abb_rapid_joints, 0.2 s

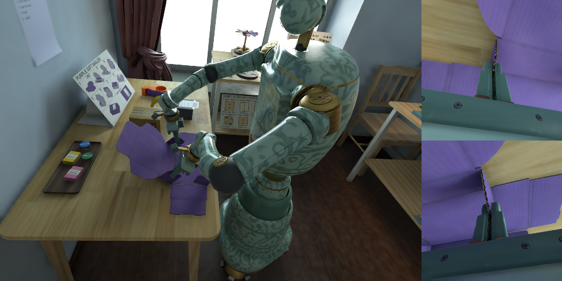R joints 68 22 -80 78 108 -108 90, 472 -114 805, -20 1 -98, -2 -100 0, 2. L joints 76 32 -109 111 50 -84 122, 474 112 807, 54 -3 -84, -3 -100 1, 2. Torso joints 325. Base. Camera 429 785 1516, -10 -78 -61, -99 5 11
T_ROB_R: MoveAbsJ [67.9,22.1,-80.4,77.6,108.0,-107.6,89.9], vmax, fine, tool0;
T_ROB_R: g_MoveTo 2.4;
T_ROB_L: MoveAbsJ [75.9,31.8,-108.6,110.7,49.6,-83.7,122.2], vmax, fine, tool0;
T_ROB_L: g_MoveTo 2.3;
Set_torso [325.2];
Set_base [0.0,0.0,0.0];

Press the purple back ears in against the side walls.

T_ROB_R: MoveAbsJ [67.5,22.1,-80.4,77.5,107.1,-107.0,89.6], vmax, fine, tool0;
T_ROB_R: g_MoveTo 0.3;
T_ROB_L: MoveAbsJ [75.7,31.7,-108.7,110.3,49.3,-83.4,122.1], vmax, fine, tool0;
T_ROB_L: g_MoveTo 0.1;
Set_base [0.2,0.0,0.0];
